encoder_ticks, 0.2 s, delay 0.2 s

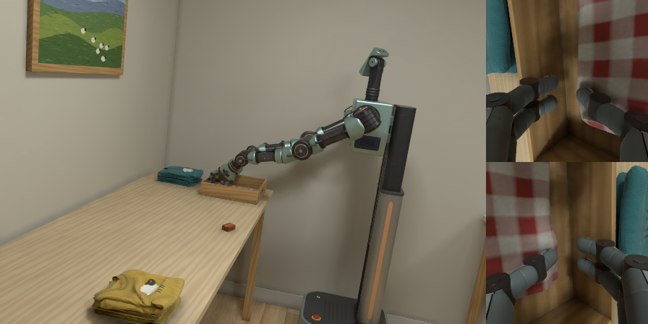R joints 50 -11 25 5 -34 -3, 780 -65 46, 64 24 -73, 75 0 66, 19, tips 0 -18 145, 12 18 147, -12 18 147. L joints 51 -11 25 4 -34 -8, 780 64 47, 64 -23 -73, -73 12 -67, 18, tips 0 18 145, 12 -17 147, -12 -17 147. Torso joints 752. Base. Camera 212 2328 646, 18 -96 -19, -97 -21 12
2623,1923,2332,2106,1665,2019,19,0,-18,145,12,18,147,-12,18,147,2623,1921,2335,2092,1659,1952,18,0,18,145,12,-17,147,-12,-17,147,752,0,0,2048

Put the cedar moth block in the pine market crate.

2602,1921,2379,2098,1638,2023,19,0,-19,145,12,18,146,-12,18,146,2606,1919,2377,2086,1633,1954,19,0,19,145,12,-18,147,-12,-17,146,752,0,0,2048
